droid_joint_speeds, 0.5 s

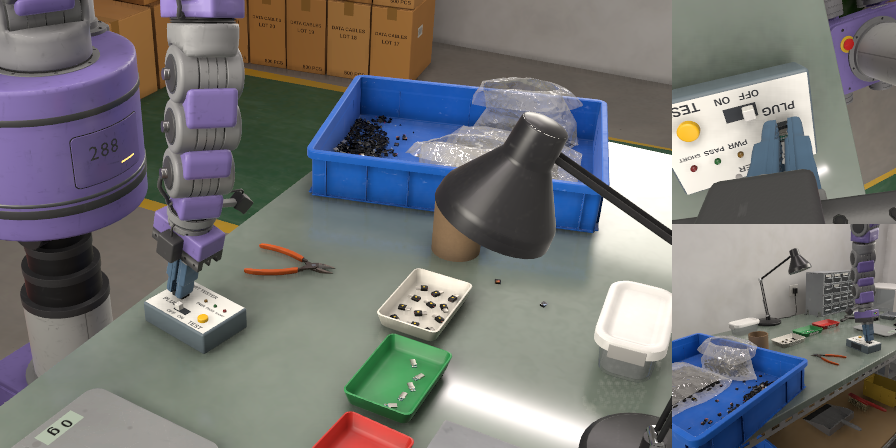R joints 24 20 -14 27 34 10 62, 402 -101 58, -26 2 -97, -96 9 26, 8. Torso joints 154. Base. Camera 1186 -918 798, -46 74 -49, 84 54 2

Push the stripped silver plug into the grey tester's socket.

[-0.02, 0.00, 0.03, 0.01, 0.00, -0.02, -0.05, 0.76, 0.000, 0.000, 0.000, 0.000]
